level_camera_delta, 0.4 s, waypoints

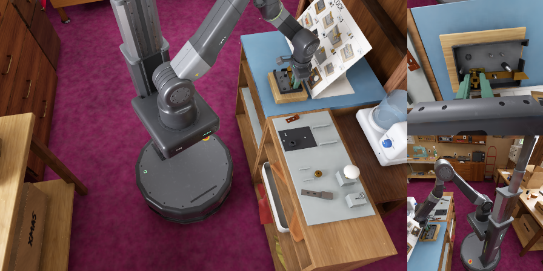R 358 990 868, 4 100 1, -13 -1 99, 19. Base. Camera 1044, -3 85 53, 100 4 0

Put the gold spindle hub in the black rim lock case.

R500502500500500500515 B500500500
